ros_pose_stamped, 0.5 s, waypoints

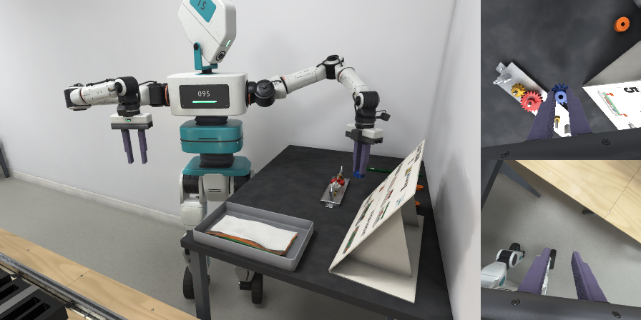R 382 -204 183, 0 -1 -100, 4 -100 1, 40. L 263 603 110, 0 1 -100, 86 52 0, 20. Base. Camera 1315 287 538, -93 -12 -35, -11 99 -3
right_pose: {position: {x: 0.3823, y: -0.2040, z: 0.1826}, orientation: {x: 1.000, y: 0.019, z: 0.002, w: 0.004}}
right_gripper: {position: 0.0395}
left_pose: {position: {x: 0.2626, y: 0.6031, z: 0.1097}, orientation: {x: -0.491, y: -0.871, z: -0.003, w: 0.002}}
left_gripper: {position: 0.0196}
base: {forward: 0.0000, left: 0.0000, turn_left: 0.000}

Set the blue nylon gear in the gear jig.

right_pose: {position: {x: 0.3823, y: -0.2039, z: 0.1827}, orientation: {x: 1.000, y: 0.019, z: 0.002, w: 0.004}}
left_pose: {position: {x: 0.2907, y: 0.5090, z: 0.1076}, orientation: {x: -0.344, y: -0.939, z: 0.002, w: 0.001}}
left_gripper: {position: 0.0000}
